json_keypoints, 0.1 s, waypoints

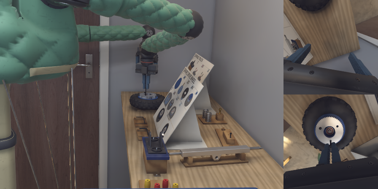R 739 277 127, 0 0 -100, 59 -81 0, 7. L 886 488 181, 0 0 -100, -41 91 0, 110. Base. Camera -413 -1347 591, 55 80 -25, 83 -56 3
{"right": {"points": [739.1, 276.7, 247.2, 730.7, 287.5, 127.2, 746.7, 265.6, 127.2]}, "left": {"points": [886.0, 488.3, 301.4, 859.5, 547.5, 181.3, 913.2, 429.2, 181.4]}, "base": [0.0, 0.0, 0.000]}

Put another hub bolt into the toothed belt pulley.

{"right": {"points": [738.1, 277.2, 233.4, 731.8, 285.0, 113.4, 743.6, 268.9, 113.4]}, "left": {"points": [886.3, 487.8, 301.3, 859.7, 547.2, 181.4, 913.6, 428.9, 181.2]}, "base": [-0.3, -0.6, 0.001]}
